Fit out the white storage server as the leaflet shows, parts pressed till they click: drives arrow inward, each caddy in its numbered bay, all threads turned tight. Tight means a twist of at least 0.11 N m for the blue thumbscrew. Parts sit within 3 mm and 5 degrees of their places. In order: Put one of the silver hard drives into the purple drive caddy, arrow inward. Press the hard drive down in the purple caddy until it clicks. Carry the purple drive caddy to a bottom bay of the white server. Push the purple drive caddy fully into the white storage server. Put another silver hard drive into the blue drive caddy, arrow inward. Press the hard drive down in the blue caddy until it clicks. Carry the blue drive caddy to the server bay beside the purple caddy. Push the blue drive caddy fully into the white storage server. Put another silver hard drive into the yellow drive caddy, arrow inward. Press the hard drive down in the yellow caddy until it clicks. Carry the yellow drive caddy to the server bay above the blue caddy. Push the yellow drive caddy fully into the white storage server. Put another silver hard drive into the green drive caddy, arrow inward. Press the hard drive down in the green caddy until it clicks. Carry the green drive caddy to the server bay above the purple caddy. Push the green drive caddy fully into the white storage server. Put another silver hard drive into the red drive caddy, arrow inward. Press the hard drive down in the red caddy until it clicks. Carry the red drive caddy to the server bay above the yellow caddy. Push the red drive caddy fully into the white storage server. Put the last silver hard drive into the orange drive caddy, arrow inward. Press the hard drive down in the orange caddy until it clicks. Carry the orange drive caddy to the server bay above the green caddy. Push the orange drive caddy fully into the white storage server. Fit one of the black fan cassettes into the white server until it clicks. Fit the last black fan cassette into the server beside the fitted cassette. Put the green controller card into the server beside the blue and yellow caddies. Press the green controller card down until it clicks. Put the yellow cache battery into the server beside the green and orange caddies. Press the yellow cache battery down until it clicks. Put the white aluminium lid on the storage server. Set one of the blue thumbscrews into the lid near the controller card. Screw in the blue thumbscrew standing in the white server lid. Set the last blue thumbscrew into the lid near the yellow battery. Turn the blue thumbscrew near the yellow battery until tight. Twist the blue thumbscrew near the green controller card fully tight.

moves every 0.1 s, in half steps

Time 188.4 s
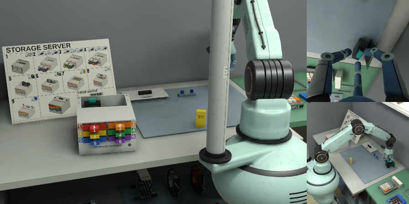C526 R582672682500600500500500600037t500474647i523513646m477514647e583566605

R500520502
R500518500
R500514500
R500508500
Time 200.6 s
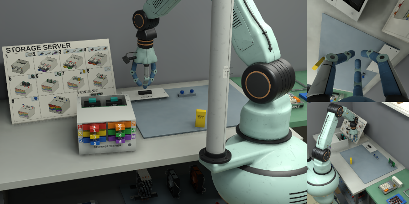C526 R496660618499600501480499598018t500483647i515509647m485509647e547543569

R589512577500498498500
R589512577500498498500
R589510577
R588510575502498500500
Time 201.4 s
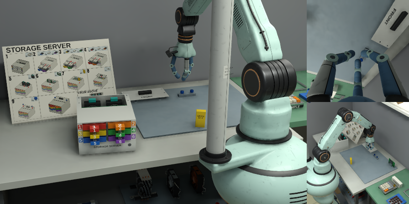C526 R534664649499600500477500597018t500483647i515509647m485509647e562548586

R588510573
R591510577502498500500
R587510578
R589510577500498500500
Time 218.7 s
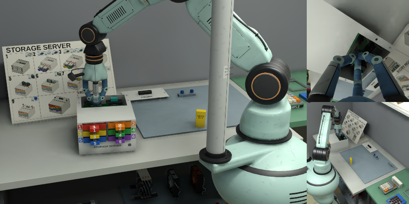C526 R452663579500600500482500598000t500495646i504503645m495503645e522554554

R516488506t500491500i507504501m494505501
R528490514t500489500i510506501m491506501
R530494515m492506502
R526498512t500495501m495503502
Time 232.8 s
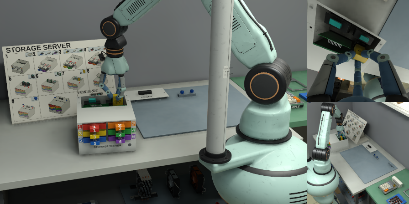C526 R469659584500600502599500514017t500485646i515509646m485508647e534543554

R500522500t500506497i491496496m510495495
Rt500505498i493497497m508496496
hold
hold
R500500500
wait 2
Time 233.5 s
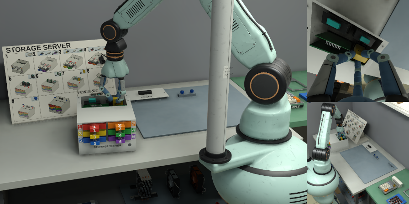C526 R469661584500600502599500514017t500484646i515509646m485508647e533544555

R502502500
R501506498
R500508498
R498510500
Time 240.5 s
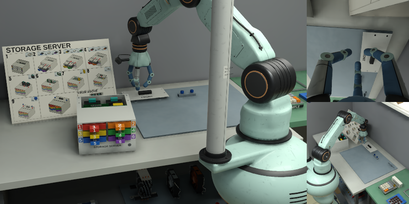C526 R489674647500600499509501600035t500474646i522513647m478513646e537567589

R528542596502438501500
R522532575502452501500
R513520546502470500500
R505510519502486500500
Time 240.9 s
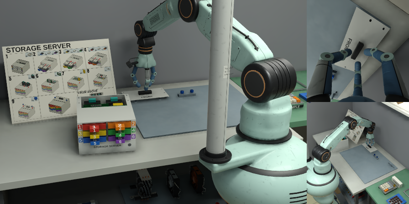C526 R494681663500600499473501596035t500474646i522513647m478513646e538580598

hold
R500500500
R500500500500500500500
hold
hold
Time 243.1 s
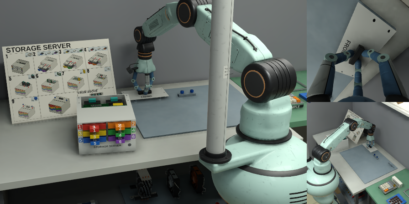C526 R494688664500600500470500595022t500481647i516510647m484510647e537584599

Rm505496500
Rm505496500
Rt500501499i499500499m501498499
Rt500508497i491495496m507495495
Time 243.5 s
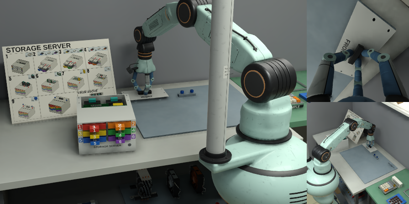C526 R494688664500600500470500595021t500478647i517509647m488508648e537584599

Rt500514494i484491492m514491490
Rt500518492i481489489m518488487
Ri487490492m514488490
Rt500518492i492490494m510488493
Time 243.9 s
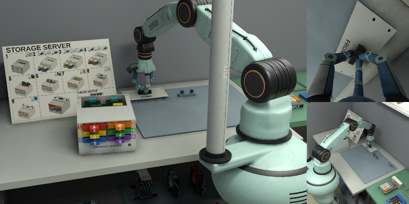C526 R494688664500600500470500595010t500480646i507507643m495507643e537584599

Ri493490494
Rt500517492m509487493
hold
R500498500i493489494m508486492
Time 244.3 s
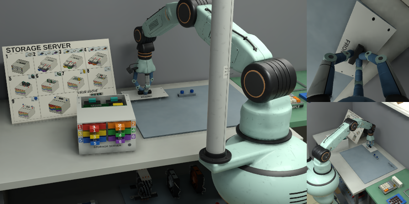C526 R494688664500600500470500595009t500480646i508507643m495507644e537584599

R501488498
R502474491i494488494m507485492
R501462471500504500500
R504456448500508500500
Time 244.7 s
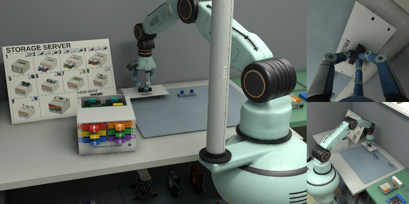C526 R494683661500600500471500596009t500480647i508506643m495506644e538579597

R504442425500510500500t500518491m505485493
R502432409500512500500
R495432404500510500500i495488494
R488438408498508499500
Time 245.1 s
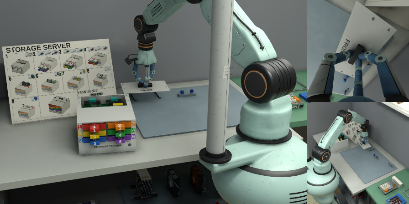C526 R494669643500600501479499598009t500480647i508506643m495506644e540559585

R474444412498506499500i496488495m504485493
R462450412
R451456407498502500500t500519490i497488495m503485494
R447464408498504500500
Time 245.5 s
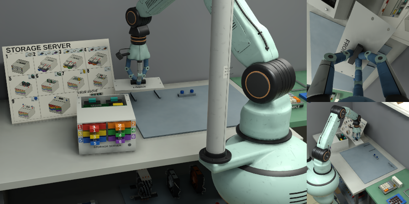C526 R486658623500600501482499598009t500479647i508505643m495506644e540548572

R446476406
R443488403500500498500
R445496402500498498500t500520490i498488496
R447500408
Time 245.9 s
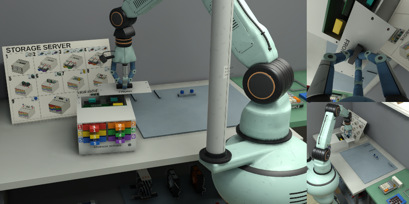C526 R474655602501600501483499598009t500479647i508505643m495505644e536545562

R461500433498498500500
R477502456
R489500480m502486495
R497500495
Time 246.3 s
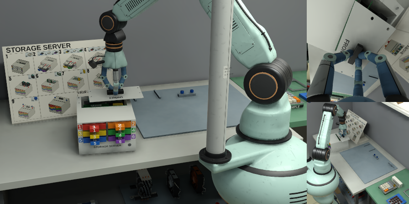C526 R468655591501600501482500598010t500479647i508505644m495505644e533545558

hold
hold
hold
R487502497498500500500
R471504493496502501500
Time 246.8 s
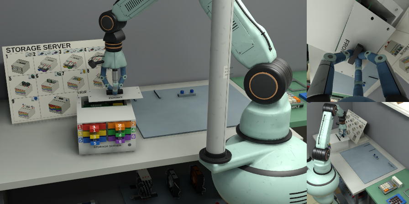C526 R467655591500600500482500598010t500479647i508505644m495505644e533546558

R456508488494504501500
R449512486492504502500
R465514490t500521489
R487514497
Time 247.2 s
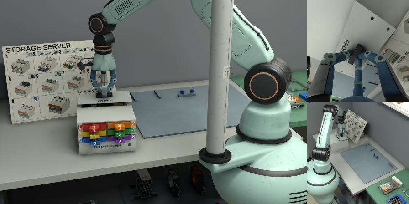C526 R458658588500600495484504599010t500479647i508505644m495505644e527551559

R500514498
R502512500
R500506500
hold
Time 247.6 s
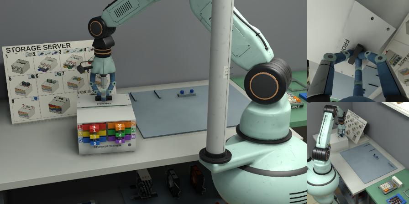C526 R458661588499600495484504599010t500479647i508505644m494505644e526552559

hold
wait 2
R500500500t500511495i498495498m502495498
Rt500501500i499500500m501500500
Rt500498500i502501500m498501500
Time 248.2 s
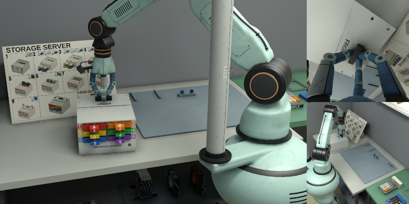C526 R458661588499600495484504599011t500478647i508506644m494507644e526552559

Rt500496500i504502500m496502500
Rt500492500i511505501m486506501
Rt500492500i513506502m482507502
Rt500498500i510505502m487505502
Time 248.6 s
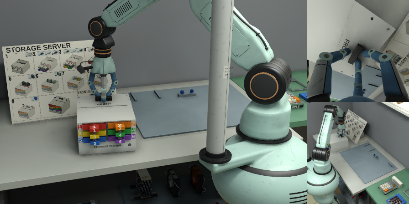C526 R458661588499600495484504599034t500470647i519511645m481512646e526552559

Rt500503499
R500496500
R500488500t500502500
R500480500
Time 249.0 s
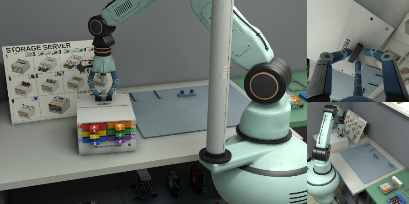C526 R458659588499600495484504599036t500473647i522513646m478513646e526552559

R500478500
R500484500i501500501
hold
hold
hold
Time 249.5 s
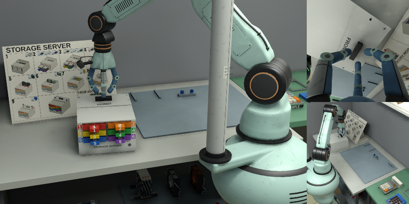C526 R458656588499600495484504599037t500473647i523513647m478513646e527551559

R511494512500498500500t500506500i495498500m503498501
R525488525500494500500
R549492548500488502500i496498500m504497500
R570500567502482501500t500505498i494496497m506496497
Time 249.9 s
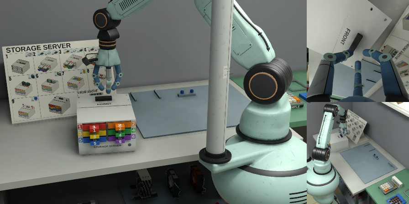C526 R463655594499600496479504598028t500479647i519511647m480512647e531548561

R581512579502478500500t500500499i499499500m502499500
R582522583502478500500t500499500
R582530581502478500500i502501501
R584534582502478500500m499500500
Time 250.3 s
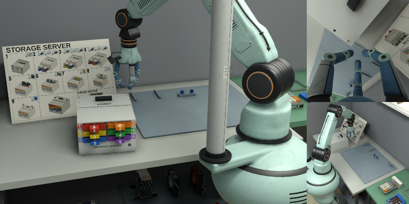C526 R481659611499600496463503593025t500479646i518510647m482511647e539547568

R582534581502478500500
R584536582502478500500
R582536581504478501500
R582536581504478501500
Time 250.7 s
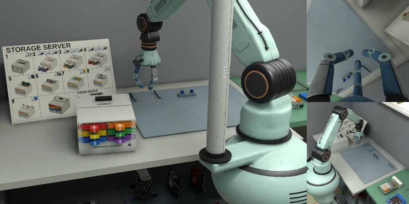C526 R500667629499600497448502585026t500479646i518510647m482510647e545550578

R582534581504478499500
R581534579502480500500
R582536581502480500500
R580536581504478499500
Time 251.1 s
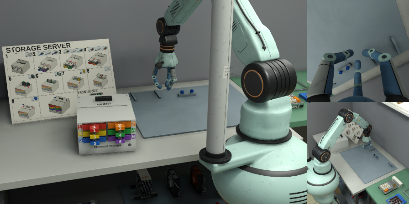C526 R518675647499600498435501576026t500479646i518510647m482510647e551556589

R579534578504478499500
R573530571502480500500
R556524554502486500500
R533516533502492500500
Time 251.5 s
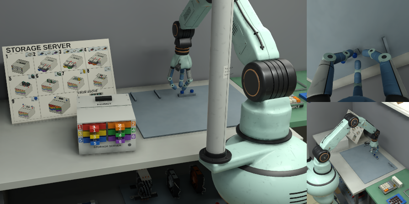C526 R533681662499600499425500566026t500479646i518510647m482510647e558564598

R514506515
R503502503
hold
hold
hold
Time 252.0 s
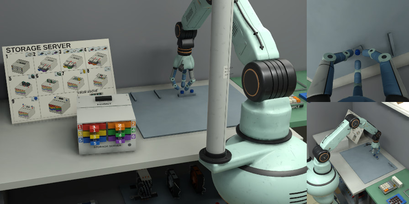C526 R535682664500600500424500565026t500479646i518510647m482510647e559565599

R500506500
R500512500
R500518500
R500520500
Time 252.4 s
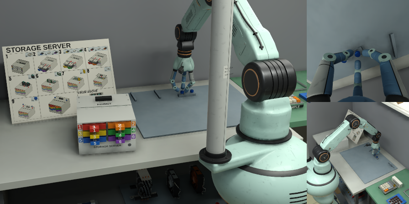C526 R535685664500600500424500565026t500479646i518510647m482510647e558566600

R500518500
R500514500
hold
hold
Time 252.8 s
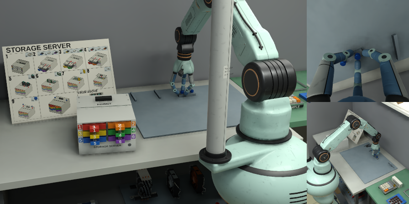C526 R535687664500600500424500565026t500479646i518510647m482510647e558568601

hold
Rt500505500i496498500m504498500
hold
Rt500505500i496498500m504498500
Rt500505500i496497500m505498500
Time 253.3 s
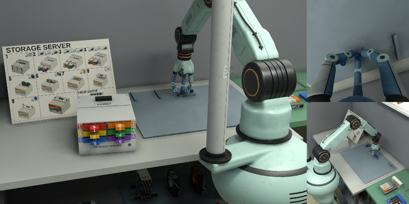C526 R535687664500600500424500565018t500484646i515509647m485509647e558568601

Rt500505500i496497500m504498500
Rt500505500i496497500m505497500
Rt500502499i497499498m503498498
Rt500506496i491495494m509494494
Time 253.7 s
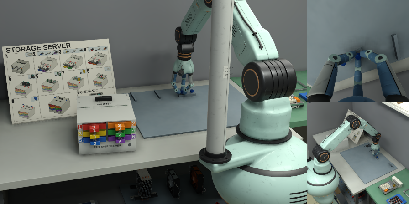C526 R535687664500600500424500565012t500487647i513507647m487508648e558568601

Rt500511493i485492490m515491490
Rt500513493i484491490m516490490
hold
Ri485492491
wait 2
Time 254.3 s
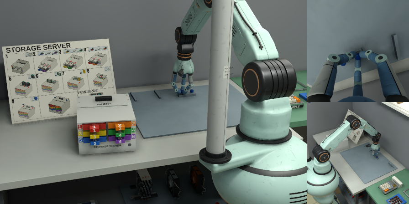C526 R535687664500600500424500565010t500488646i511506646m488507646e558568601

R500486498500498500500
R497472495500496500500
R479468480500480500500
R456470463500458500500
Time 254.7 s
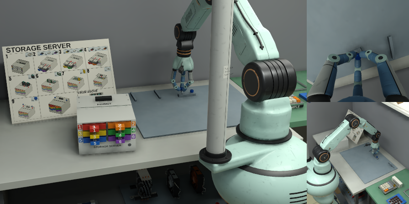C526 R535684663500600500422500562010t500488646i511506646m488507646e558564599

R432468442500436500500
R417466430500422500500
R409464421500414500500
R409464421500414500500
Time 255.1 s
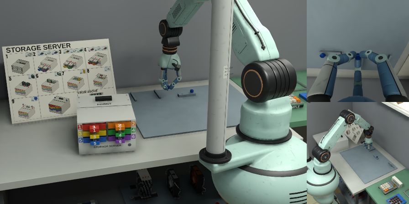C526 R516675648500600500400500508010t500488646i511506646m488507646e550557589

R409464423500414500500
R409462423498414500500
R411464423498416500500
R411464423500414500500
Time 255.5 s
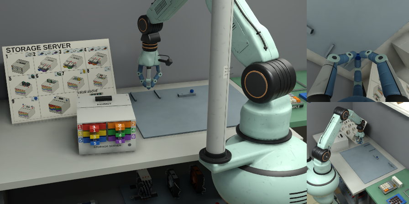C526 R496667631500600500416500445010t500488646i511506646m488507646e543551578

R411464423500416500500
R409462423498414500500
R410464425498414500500
R410466425499414502500
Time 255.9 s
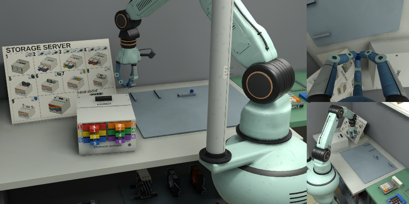C526 R477659614501600500466501406010t500488646i511506646m488507646e535550569

R406468420499412502500i486491492m516491490
R408474419498412500500
R407480422500412500500
R409486423500414502500
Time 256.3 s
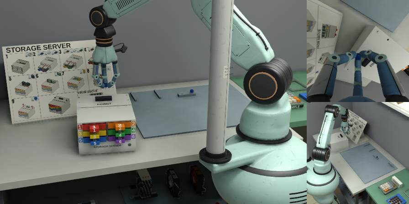C526 R456653597501600500532500405010t500488646i512506646m488507646e526553561

R409500423499414502500
R419516431498422500500
R438520447498440500500
R461516468499464502500
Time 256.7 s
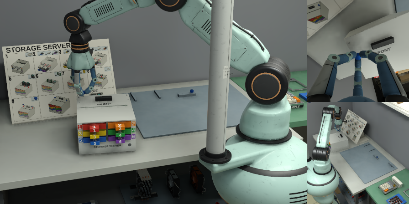C526 R439655582501600500578499437010t500488646i512506646m488507646e516561555

R482508486500484502500
hold
R500500500
R500500500499500502500
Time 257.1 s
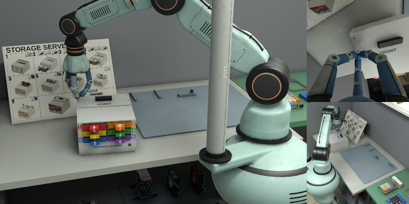C526 R436656580500600500582500443010t500488646i512506646m488507646e514563554

hold
R502500501500500500500
hold
hold
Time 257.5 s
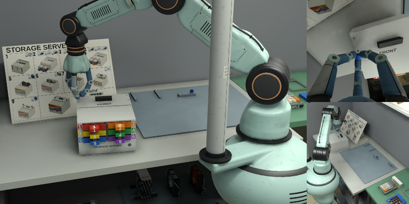C526 R436656580500600500582500443010t500488646i512506646m488507646e514563554

R500506502
R501512504i485493492
R501514504
R500512502
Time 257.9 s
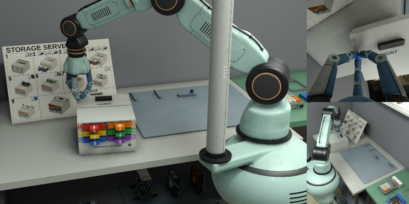C526 R437658581500600500582500443010t500488646i511507646m488507646e514563555

R500512500
R500510500
R500506500
hold
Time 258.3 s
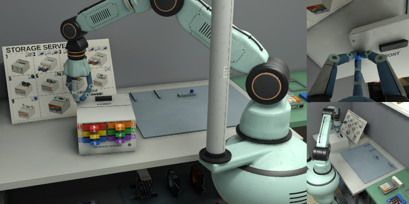C526 R436660581500600500582500443010t500488646i511506646m488507646e513564555

hold
hold
hold
R502500501500524500500
R502500500500550500500
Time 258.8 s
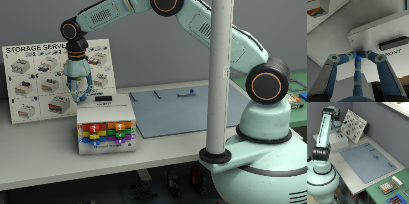C526 R437660581500600500578500438010t500488646i511506646m488507646e514564555

R502500500500578498500
R502500501500600498500
R502500500500610500500
R502500500500614500500
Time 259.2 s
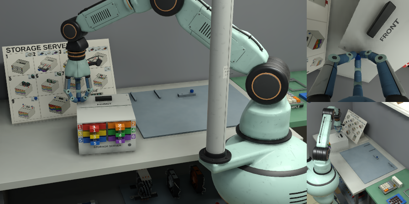C526 R437660581500600500521500402010t500488646i511506646m488507646e514564555

R502500500500614498500
R502500500500614498500
R502500500500614500500
R502500500500614500500
